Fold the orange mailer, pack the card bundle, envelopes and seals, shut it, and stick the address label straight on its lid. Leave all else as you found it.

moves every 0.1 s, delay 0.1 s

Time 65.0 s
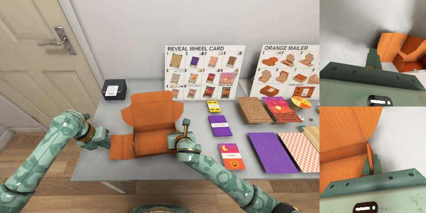C551 R518642326490568572599499514006e581610243 L442640305532595505593467514000e398601236 E500551

L510497501503499481500
L510501501502499483500
L509504502502500485500
L510506501502500489500
L509505501501500493500
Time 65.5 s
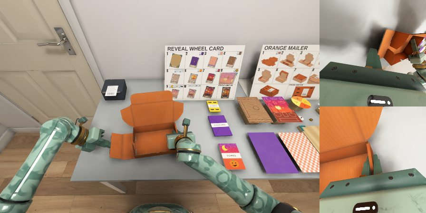C551 R518642326490568572599499514006e581610243 L447640305559580509579440512000e402604229 E500551

L511500501501500494500
L511494502501500493500
L508494501
hold
hold
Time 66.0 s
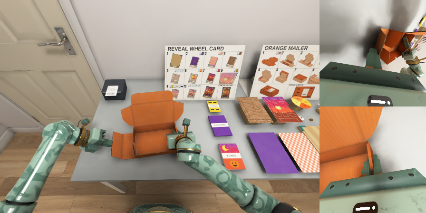C551 R518642326490568572599499514006e581610243 L451639306568572511572431511000e404605228 E500551

hold
hold
L508494501500500499520e505503501
L515489502500500498532
L518489503
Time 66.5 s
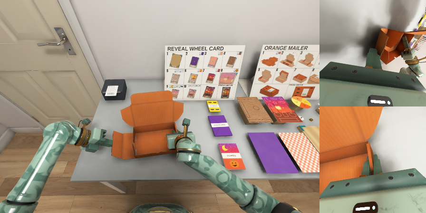C551 R518642326490568572599499514006e581610243 L452638306569572510571431511000e405606229 E500551

L516492503500500501508
L515495503500500504500
L517496502499500505500
L522497503499500506500e510503512
L527496504499500508500e515504516
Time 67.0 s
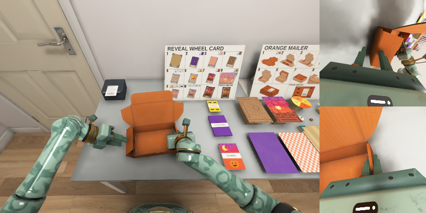C551 R518642326490568572599499514006e581610243 L461634307566574510573433512038e407607233 E500551

L529497504500499508500e517505518
L527498505501499509500e516504516
L517503504504497510500e515504508
L507506504507495512496e513504498
L500509503509494514500e512505493
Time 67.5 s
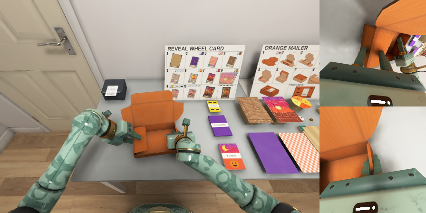C551 R518642326490569572599499514006e581610243 L473633310554583513582445512038e415609240 E500551

L500510504509494514495e514505492
L499511505510494514500
L499512507511495514494
L498513507512495515500
L499513508512496514493
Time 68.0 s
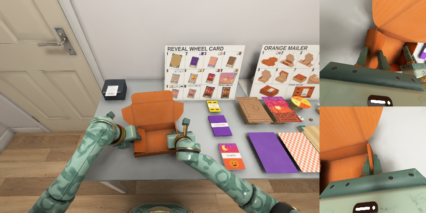C551 R518642327491569572599499513006e580610244 L473635312530590532592465514029e420611236 E500551

L499508507512496513497
L499507506513496512495
L498505507514497512500
L497502508515498511489
L496501509515499510500
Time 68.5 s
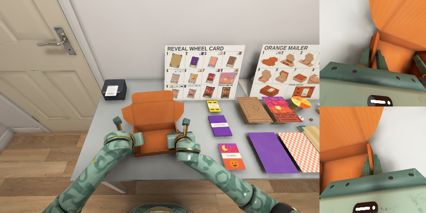C551 R518642326492569572599499513006e580610243 L471639315504585553598485516020e424612232 E500551

L497500509515500510500
L497499507513500508500
L497499505511500506500
L498500503507500504500
L498500502503499502500
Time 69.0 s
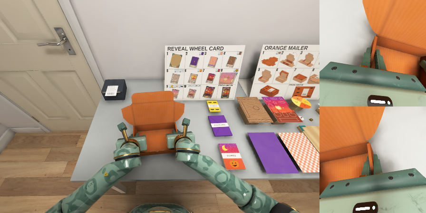C551 R518642326492568573599499513006e580610243 L470638318490569571599498515013e421612231 E500551

L499501501501499501500
L499501501
hold
L499501501500500500493
hold
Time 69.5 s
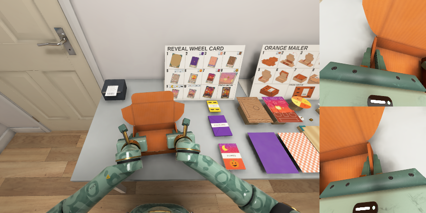C551 R518642326491568573599499513006e580610243 L469638318488567573599500516013e421612231 E500551

hold
hold
hold
hold
L500505500
L499510500
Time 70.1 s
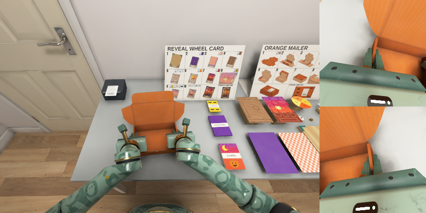C551 R518642326492568572599499513006e580610243 L469638318489567574599500515007e421611231 E500551

L499515500e497499503
L499519500
L499518500
L499517500499499501503
L499517500499499501497
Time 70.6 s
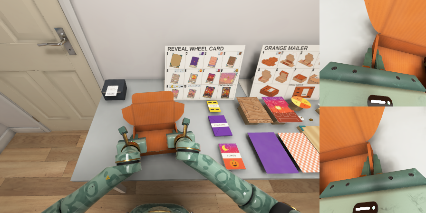C551 R518642327492569572599499513006e580610244 L469642319490566574599499514008e419611232 E500551

L499519500
hold
R500500501500500500500 L500501501500500500500
hold
hold
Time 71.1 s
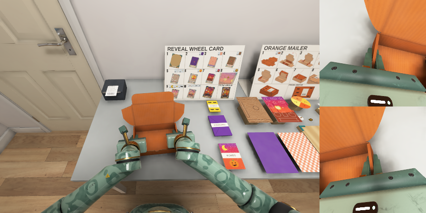C551 R518642326492570571599499512006e580610244 L469643318491570571599500513007e419611232 E500551

hold
hold
R500495499502500501516 L499493503502499500518
R500487497 L499483503
R501475490498499501500 L500470495498499500500e508501498
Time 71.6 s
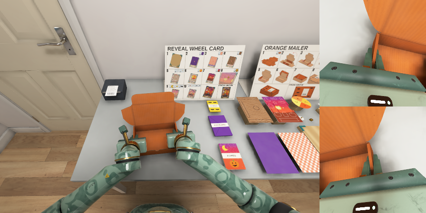C551 R518641326492569572599499512010e580610243 L469641318491569572599499513008e419611232 E500551

R504468483493499500509 L500463483492500499500
R512469478488500499500 L491459480487500497500
R523475476485501499515 L480460482485501494500
R536487477483502499500e499502488 L470462487484501492500e530505497
R543498480483502498500e506500489 L467467490484501491500e537504505
